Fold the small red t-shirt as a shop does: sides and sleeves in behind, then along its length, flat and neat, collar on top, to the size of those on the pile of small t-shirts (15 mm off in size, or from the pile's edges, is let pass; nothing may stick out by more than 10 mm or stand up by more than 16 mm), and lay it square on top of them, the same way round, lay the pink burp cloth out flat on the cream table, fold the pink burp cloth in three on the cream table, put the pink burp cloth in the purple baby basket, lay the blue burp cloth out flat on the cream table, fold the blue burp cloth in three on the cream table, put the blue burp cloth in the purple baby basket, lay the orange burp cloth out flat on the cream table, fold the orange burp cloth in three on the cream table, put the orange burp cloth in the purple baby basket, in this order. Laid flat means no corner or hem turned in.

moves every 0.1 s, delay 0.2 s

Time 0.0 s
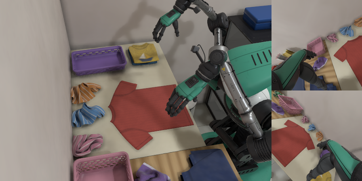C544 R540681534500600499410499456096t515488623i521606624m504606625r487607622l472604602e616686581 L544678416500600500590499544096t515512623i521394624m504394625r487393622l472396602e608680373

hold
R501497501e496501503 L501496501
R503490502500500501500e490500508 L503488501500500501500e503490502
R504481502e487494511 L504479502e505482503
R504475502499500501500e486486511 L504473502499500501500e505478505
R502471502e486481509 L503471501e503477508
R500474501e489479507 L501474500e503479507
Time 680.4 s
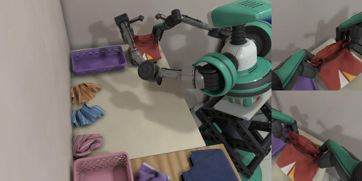C544 R527721588467591476459509591002t513537625i520554626m503554627r487548622l472549609e626712605 L496722583525596488505487401002t517459623i521442625m504443625r488448621l472445609e518705496

R499504506498500500500 L499503506498500499500
R499504507498500500500 L499504506498500499500
R500505507498500500500 L499506506498500500500
R500506508498500500500 L499505507498500501500
R499506508498500500500 L499506507498499500500
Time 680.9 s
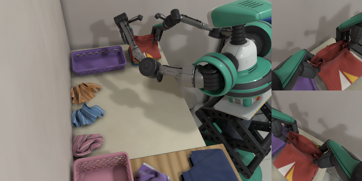C544 R526724592468591473459512590002t513537625i520554626m503554627r487548622l472549609e627714606 L495724586526595485505483402002t517459623i521442625m504443625r488448621l472445609e520703500

R499506508497500499500 L499506508498499500500
R499507507497500499500 L499506508498500500500
R499507507498500500500 L499506508498500500500
R500506508498500500500 L499507507497500499500
R500506507497500499500 L499506507497500500500
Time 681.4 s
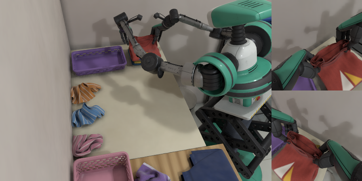C544 R525727596469590468459517589002t513537625i520554626m503554627r487548622l472549609e629715606 L495727590526595482505479402002t517459623i521442625m504443625r488448621l472445609e522700506

R500506506496500499500 L499505506497499500500
R499506506497500500500 L499506505497499500500
R499505506498499500500e503499502 L499505505497500500500
R500505505498499500500 L499505505498500500500
R500505505497500500500 L499504505498500500500
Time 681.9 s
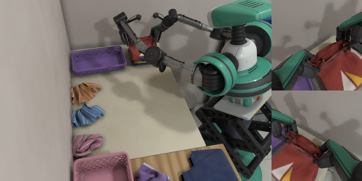C544 R525731599469588464459522588002t513537625i520554626m503554627r487548622l472549609e630716606 L494731593528593476506474404002t517459623i521442625m504443625r488448621l472445609e526695513

R500505504 L500504504498500500500
R500502502499500499500 L501502502
Le506492506
hold
R501500500
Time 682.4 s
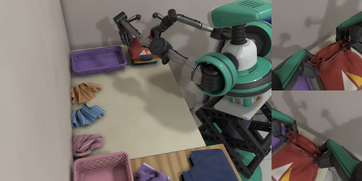C544 R525733601470587461458525587002t514537625i520554626m503554627r487548622l472549609e630716606 L494733595528592473506471405002t517459623i521442625m504443625r488448621l472445609e532687520

R501501500
hold
hold
hold
hold
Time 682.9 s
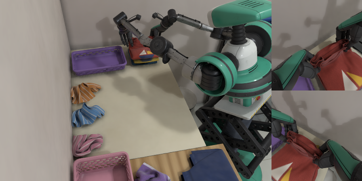C544 R525733601471587461458525587002t514537625i520554626m503554627r487548622l472549609e630716606 L494733595528592473506471405002t517459623i521442625m504443625r488448621l472445609e533686521

hold
R500500499 L500500499e496504499
R500501497 L500501498e492509495
R500502496 L500502497e490513492
R500502496 L500502496e490513491
R500502497 L500502496e493510493
R500501497t504528489m501490495 L500501497e495506495
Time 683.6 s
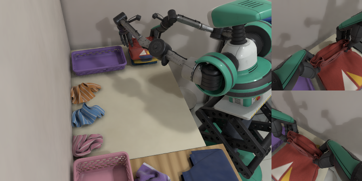C544 R525733600471587461458525587002t514537625i520554626m503554627r487548622l472549609e630716606 L494734594528592473506471405002t517459623i521442625m504443625r488448621l472445609e531689518

R500501499t503521492i500488495m501493496r500501500l500502500 Lt500487495i500510496m500505498r500499500l500499500e497504497
R499501501501500500500t502511496i500494497m501497497r501504500l499505500 L500500501501500500500t499499500i500504499m500500499r500495500l500495500
R499500502502500501500t502499499i500505499m500505498r500511500l499514501 L500500503502500500500t498506501i500499500m500498500r500492500l501494500
R499500502502500501500t501502499i500500499m500500498r501506500l499505500 L500500503502500500500t498507501i500499500m500497500l500494500
R499500503502500500500t501497499i500505499m500505499r500508500l501506500 L500500502502500500500t498509501i500496500m500495501r500494500l500494500
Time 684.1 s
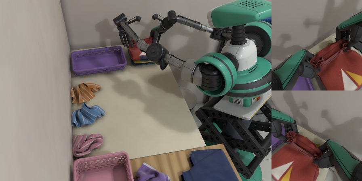C544 R524734600471587461458525587003t514537625i521555626m504555627r487550622l472551609e630717606 L494734593528593474506471404003t517460623i521441625m504442625r488446621l472444609e529693516

R499499503502500500500t501498499i500502499m500502499r500503500l501503499 L500500503502500500500i500497500m500498501r500497500l500496500
R499499503502500501500t501492499i500508499m500509499r500508500l501507500 L500500503502500501500t500506500i500495500m500496500r500495500l500495500
R499500503502500501500t500495500i500504500m500503500r500503500l500504500 L500499503502500501500t500501500i500499500m500499500r500498500l500498500
R499500502502500500500t500493500i500507500m500506500r500508500l500508500 L500500502502500500500t500504500i500496500m500495500r500495500l500495500
R499500502502500500500i500503501m500503501r500505500 L500500502502500500500t500501500i500498500m500498500r500498500l500497500
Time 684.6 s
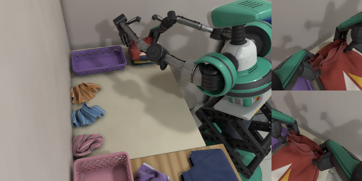C544 R524734601470588464458521588014t516533624i521561625m504561624r487560622l472562609e630717606 L494735595527594477506475403018t515470625i521437626m504437626r488437621l472435609e528694516

R499500502502500500500t500495500i500505500m500506500r500507500l500508500 L500500503502500500500t500505500i500494500m500494500r500494500l500494500
R499500503502500501500i500502500m500503500r500503500l500503500 L500500503502499500500t500501500i500499500m500499500r500498500l500499500
R499499504503500501500t500496501i500504500m500504500r500504500l500504500 L500499505503500501500t500505500i500496500m500495500r500495500l500496500
R499499506504500501500 L499499505504500501500t500502500i500499500m500499500r500499500l500499500
R498498507504500501500t500497500i500503500m500503500r500503500l500503500 L500498507504500501500t500505500i500496500m500496500r500496500l500495500
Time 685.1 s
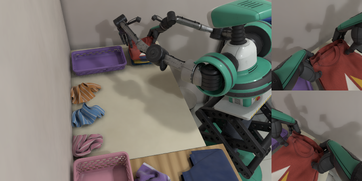C544 R523735603469589468458518589029t515525624i521569625m504569625r487570622l472572609e630717606 L494735597527594481506478403028t515474624i521431626m504432626r488431621l472429609e528695515

R498498507504500501500i500502500m500502500r500502500 L499498507504500501500t501501500i500498500m500499500r500499500l500498500
R499497506505500501500t500497500i500503500m500503500r500503500l500503500 L499497507505500501500t501504500i500496500m500496500r500496500l500496500
R499496506505500501500 L499496506505500501500t500501500i500498500m500498500r500499500l500499500
R499495506505500501500t500496500i500504500m500504500r500504500l500504500 L499495506505500501500t500505500i500496500m500495500r500496500l500496500
R499495505506500501500t500498500i500502500m500502500r500502500 L500495505506500501500t500502500i500499500m500499500r500499500l501499500
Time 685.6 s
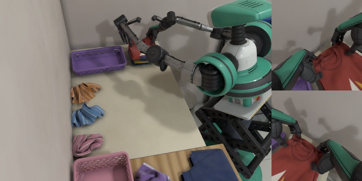C544 R522734606467591474457510590038t515520624i521573625m504573625r487574622l472575609e630716606 L493734601525596488507486401036t515478624i521428626m504428626r487427621l472425609e528696515

R499493504506500501500t500498500i500502500m500502500r500502500 L500494504506500501500t500504500i500497500m500497500r500496500l501497500
R499491503506500501500 L500492503506500501500t500502500l500498500
R499489502506500501500t500499500 L500489502506500501500r500498500
R500487501506500501500 L500487501506500501500
R500484501506500501500 L500484501506500501500
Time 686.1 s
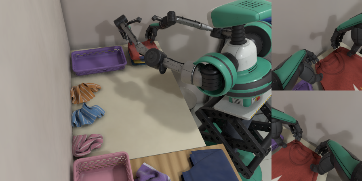C544 R521731609466592484457500590045t515517624i521577625m504577625r487577622l472579609e630714607 L493731604523597498507496400045t515483624i521423626m504423626r487423622l473421609e526699512

R500483501505500501500 L500484501505500501500
R500484501505500501500e499490503 L500484501505500501500
R500484500504500501500 L500483500504500501500
R500483500504500501500 L500484499504500501500
R500485499504500501500 L501485500504500500500
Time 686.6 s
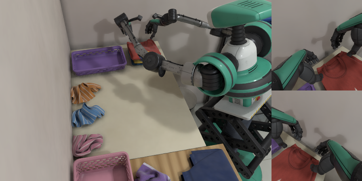C544 R521723610464593493457490590045t515517624i521577625m504577625r487577622l472579609e629711608 L492724605521598508507507400046t515483624i521423626m504423626r487422621l472420609e524701509

R500490499 L501491500
hold
hold
hold
R505499498502497498500
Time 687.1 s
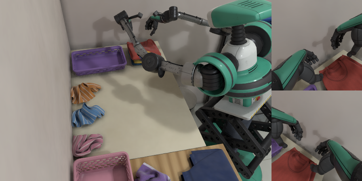C544 R521717610462593498458485589045t515517624i521577625m504577625r487577622l472579609e628708608 L492718605520597513507511401046t515483624i521423626m504423626r487422621l472420609e523700508

R511498495504494496500t500501500i500499500
R513497494504492495500
R513497494504491494500r500499500l501499500 L502499500500500501500t500499500i500501500m500501500r500501500l500501500
R514497493505491494500m500499500 L508501500499499502500
R515497492506491493500m501500500 L515503501497498503500r500503500l500502500
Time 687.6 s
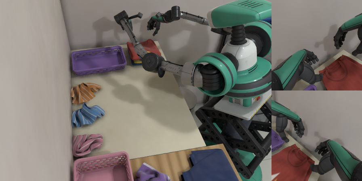C544 R525717609468595500449483584044t515517624i521576625m504577625r487577622l472579609e631708610 L492718605520597513507511401045t515483624i521423626m504423626r487422621l472420609e523700508

R515497492506490493500t500505500i500497500m500499500r500499500l500499500 L519503502496497504500t500495499i500503499m500502499r500502500
R516497491506489493500t500502500i500499500m500498500r500499500l500499500 L521504502496497504500t500498500i500503500m500503500r500502500
R516498491506488492500t500504500i500498500m500499500r500499500 L521506502496497504500t500497500m500502500r500502500l500502500
R516498490506487492500t500499500m500498500r500498500l500499500e511492506 L521508502496497504500t501491499i500505500m500503500r500504500l500504500e499505497
R516499490506487494500l500499500 L520510502495497505500t500501500i500501500m500501500
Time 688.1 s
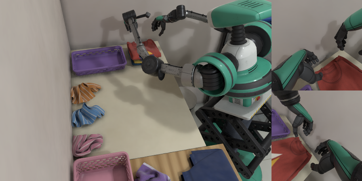C544 R534716605479598506432481571040t515520624i521574625m504575625r487576622l473578609e636706612 L501720606513599508511506401039t515480624i521426625m504426625r487425622l472422609e523704506

R517499490504486497500t500499500l500498500 L517511501495497505500t500495499i500504499m500503499r500504500l500504500
R516499490502485499500m500499500 L514512501495496505500t499501501i500502500m500502500r500502500l500501500
R515500491501485500500m500501500r500499500 L510513501495496505500t500498500m500501500r500502500l500503500
R514501491500486501500t500505499i500497500m500499500 L506514501496498504500t501492499i500504500m500502500
R513501492500487501500t500502500i500499500r500499500l500499500 L502514501498499503500t500499500i499500500m500501500
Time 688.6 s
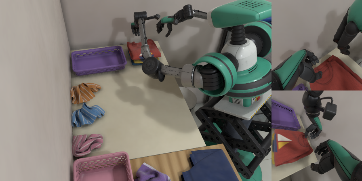C544 R543716600484598510415481550039t515520624i521573625m504574625r487574622l473576609e644704615 L509726606504600499517499401031t515476624i521431625m504429625r488430622l472427609e524707505

R511500493500488501500t500504500i500498500 L501515500t500493498i500504499m500503499
R510501493500488501500t500499500i500501500m500499500r500499500l500499500 L500515500t499504501i500499500m500502500
R509501493500489500500i501500500 L500515500
R509501494500490500500i500501500 L500514500
R505501496i500499500 L500508499
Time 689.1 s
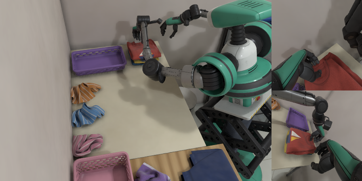C544 R549717596480598506407479529034t515523624i521572625m504573625r487573622l473575609e654706617 L510734607501600497519497402025t515472624i521433625m504432625r488431621l472429609e524710505

hold
R500500499500500500500
L500500500
Ri500501500 L500499500499500500500
R502501497500498501500 L501495502496500501500
R504502494500497501500 L501491504492500502500
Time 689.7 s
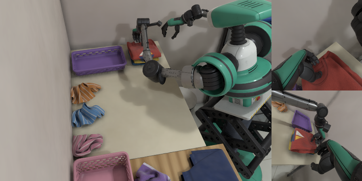C544 R550717594480598505405479522035t515521624i521571625m504572625r487572622l473575609e658707617 L510737607501600497519497402028t515475624i521432625m504432625r488431621l472429609e525712505

R506502493500496501500 L502489506490501502500
R506503492500495501500e510499500 L503490507489501503500
R506504490500494502500 L504493507487501503500
R506504489500494502500 L505495507487501503500
R507504490500495502500 L507499506492500503500
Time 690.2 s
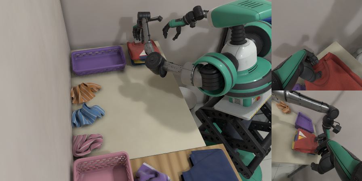C544 R553718592478598504404478517036t515521624i521572625m504572625r487572622l473575609e661707617 L510733608498598483518483403028t515475624i521432625m504432625r488431621l472429609e528703514

R506503491501495501500 L508502506
R506504492501495501500 L505506503
R507503494500496501500 L505506503
L504506501
L505505502
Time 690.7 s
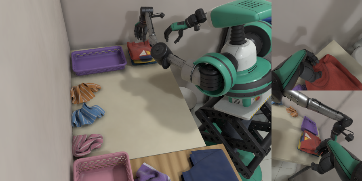C544 R554720586475597503403475507036t515521624i521572625m504572625r487572622l473575609e665708617 L512734610495595471519472406028t515475624i521432625m504432625r488431621l472429609e535697522

L504503502
R504502502 L503500502
hold
hold
hold
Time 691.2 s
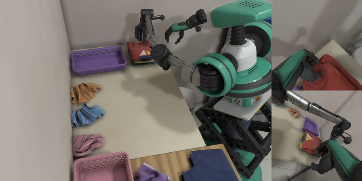C544 R555720585474597503403474505036t515521624i521572625m504572625r487572622l473575609e666708616 L513737610495596471518472406028t515475624i521432625m504432625r488431621l472429609e535699522

hold
L504497503
L506497504
L506497504
hold
R504500502 L503499502
hold
R503500502500500501500
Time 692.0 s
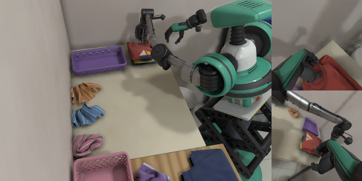C544 R555720585474597503403474505036t515521624i521572625m504572625r487572622l473575609e666708616 L514736611495596471518472406028t515475624i521432625m504432625r488431621l472429609e536698522

hold
R503502503499500500500
R503500503500500500500
Re501496501
R503500501
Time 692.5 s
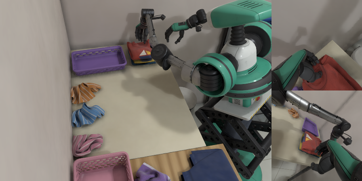C544 R555720585474596503404474505036t515521624i521572625m504572625r487572622l473575609e666708616 L514736611495596471518472406028t515475624i521432625m504432625r488431621l472429609e536699522

Re503491502
hold
R499500499500500500500
hold
hold
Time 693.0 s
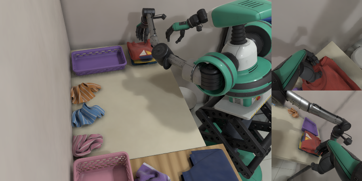C544 R556720586474596504404473505036t515521624i521572625m504572625r487572622l473575609e667706617 L515736612495595471518472406028t515475624i521432625m504432625r488431621l472429609e536699522

R500500500
Re497509498
Re494522494
R501501500e491531491
R501501501500500500500 L501500500
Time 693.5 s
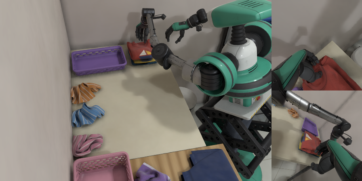C544 R556719586473596503404473505036t515521624i521572625m504572625r487572622l473575609e666707617 L514736612495596471518472406028t515475624i521432625m504432625r488431621l472429609e536699522

R501499501
hold
hold
hold
R501500500
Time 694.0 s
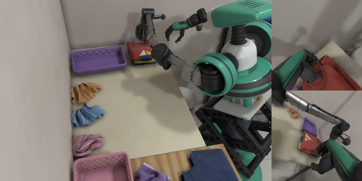C544 R556719586473596504404473505036t515521624i521572625m504572625r487572622l473575609e666708617 L514736611495596471518472406028t515475624i521432625m504432625r488431621l472429609e535699522

Re501495501
hold
R500499501e503490502
hold
R500499500
hold
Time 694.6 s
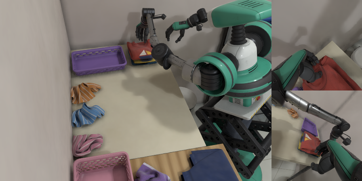C544 R556719586473596504404473505036t515521624i521572625m504572625r487572622l473575609e667705617 L514736612495595471518472406028t515475624i521432625m504432625r488431621l472429609e535698522

hold
hold
R500499499e503488502
Re505477504
Re507472504
R500500500e506473503
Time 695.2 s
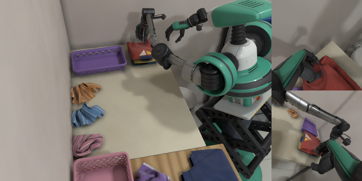C544 R556718586473596504404473505036t515521624i521572625m504572625r487572622l473575609e667703618 L514736611495596471518472406028t515475624i521432625m504432625r488431621l472429609e536698522

Re505473501
R499499499e505475501
R500498499500500501500e504475499
Re505476499
R500499499e502475498
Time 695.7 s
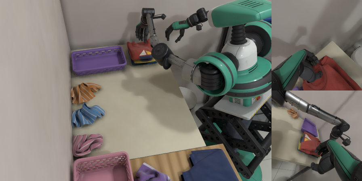C544 R556718586473596504404473505036t515521624i521572625m504572625r487572622l473575609e670688619 L514736611495596471518472406028t515475624i521432625m504432625r488431621l472429609e536698522

R499500499e500474497
R499499499e500474496
Re501474495 Le500498500
R500499499e500482496
Re500490498
